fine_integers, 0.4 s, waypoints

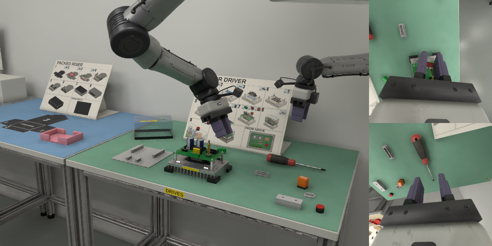R 293 -148 1028, 8 6 -100, 57 -82 0, 35. L 268 156 1008, -45 -24 -86, -41 91 -3, 18. Base. Camera -701 651 1349, 90 -34 -28, -35 -94 1
29280,-14839,102835,-29666,-9221,-1381,3537,26755,15568,100820,5369,-25627,1944,1791,0,0,0

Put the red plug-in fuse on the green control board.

29256,-14819,102825,-29666,-9221,-1346,3537,29110,18073,103375,10357,-21365,4887,997,-4,-4,2
